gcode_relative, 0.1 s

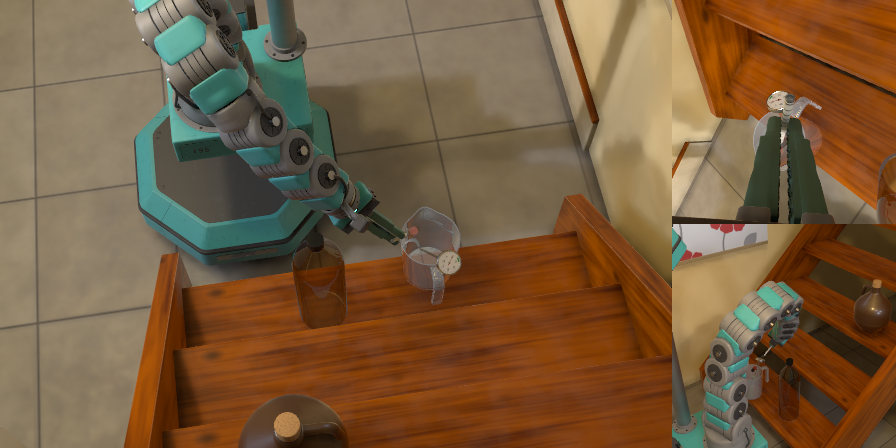R 452 293 140, 17 60 -78, 40 -77 -50, 5. Camera 1263 126 1812, -45 3 -89, 14 99 -3

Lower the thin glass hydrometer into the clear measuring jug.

G91 G1 X-1.1 Y5.3 Z-10.5 A-1.4 B0.0 C0.0 S5.8
